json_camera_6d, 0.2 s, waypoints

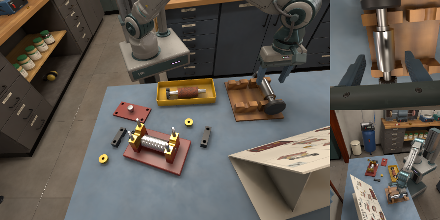R 361 -104 610, 12 63 77, -99 8 9, 64. Camera 548, -12 -62 -77
{"arm": {"position": [0.361, -0.104, 0.610], "rotation": [0.002, 0.771, -0.636, -0.992, 0.080, 0.094], "gripper": 0.064}}

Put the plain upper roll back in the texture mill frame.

{"arm": {"position": [0.364, -0.082, 0.636], "rotation": [0.002, 0.771, -0.637, -0.992, 0.081, 0.095], "gripper": 0.064}}
